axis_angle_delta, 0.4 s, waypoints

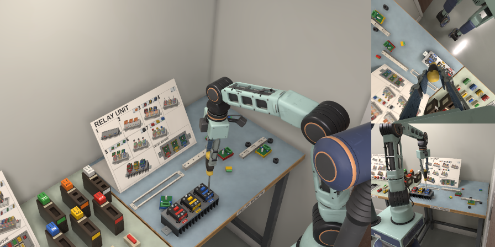R 461 89 271, 2 1 -100, -89 45 -2, 31. Base. Camera -337 883 1382, 58 -49 -65, -62 -78 4

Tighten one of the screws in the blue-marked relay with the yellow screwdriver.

position: -0.3 0.2 0.7; rotation: 0.00 0.00 1.00 31.7; gripper: 2.2
